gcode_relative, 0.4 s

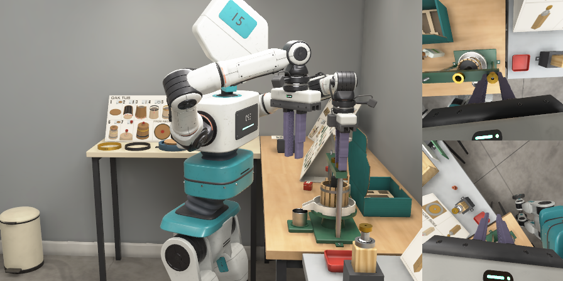R 410 -330 352, 0 -1 -100, -93 38 -1, 22. L 476 -47 255, 0 0 -100, 45 -89 0, 30. Base. Camera 782 -1581 679, -43 88 -22, 90 44 -1

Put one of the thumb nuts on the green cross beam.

T2 G91 G1 X-0.4 Y0.3 Z-0.2 A-0.4 B-0.3 C-45.4 S0.0
